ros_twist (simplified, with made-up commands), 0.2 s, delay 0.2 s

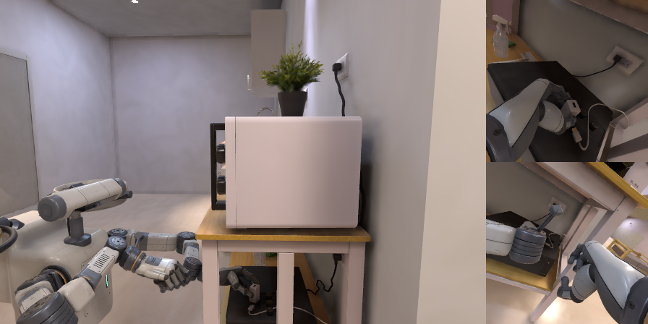R 406 -51 586, 39 18 -90, 92 -2 39, 17, tips 17 25 106, 17 69 108, 6 44 75, -10 40 67, -22 39 60. L 615 77 523, 82 -32 -48, -37 -93 -1, 24, tips 15 -26 124, 24 -65 125, 6 -65 125, -9 -41 58, -21 -40 52. Camera 720 -820 1067, -15 98 -12, 99 15 0

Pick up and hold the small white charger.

right_twist: {linear: {x: 0.021, y: 0.030, z: -0.020}, angular: {x: 0.09, y: 0.01, z: -0.04}}
right_gripper: {position: 0.017}
right_thumb: {thumb_x: 0.000, thumb_y: 0.000, thumb_z: 0.000}
right_index: {index_x: 0.000, index_y: 0.000, index_z: 0.000}
right_middle: {middle_x: 0.000, middle_y: 0.000, middle_z: 0.000}
right_ring: {ring_x: 0.000, ring_y: 0.000, ring_z: 0.000}
right_little: {little_x: 0.000, little_y: 0.000, little_z: 0.000}
left_twist: {linear: {x: -0.046, y: 0.020, z: 0.066}, angular: {x: -0.10, y: -0.28, z: -0.13}}
left_gripper: {position: 0.009}
left_thumb: {thumb_x: 0.000, thumb_y: 0.000, thumb_z: 0.000}
left_index: {index_x: 0.000, index_y: 0.000, index_z: 0.000}
left_middle: {middle_x: 0.000, middle_y: 0.000, middle_z: 0.000}
left_ring: {ring_x: 0.000, ring_y: 0.000, ring_z: 0.000}
left_little: {little_x: 0.000, little_y: 0.000, little_z: 0.000}
